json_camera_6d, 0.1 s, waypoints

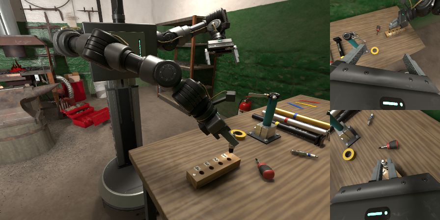R 214 95 510, 71 65 27, 0 39 -92, 15. L 254 -206 707, 0 90 -43, -99 6 11, 110. Camera 396, -1 -92 -39
{"right": {"position": [0.214, 0.095, 0.510], "rotation": [0.707, -0.652, -0.274, -0.001, 0.387, -0.922], "gripper": 0.015}, "left": {"position": [0.254, -0.206, 0.707], "rotation": [-0.128, -0.428, -0.895, -0.992, 0.059, 0.113], "gripper": 0.110}}

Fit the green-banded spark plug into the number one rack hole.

{"right": {"position": [0.214, 0.111, 0.518], "rotation": [0.708, -0.645, -0.287, -0.012, 0.396, -0.918], "gripper": 0.000}, "left": {"position": [0.254, -0.207, 0.707], "rotation": [-0.128, -0.428, -0.895, -0.992, 0.059, 0.114], "gripper": 0.110}}
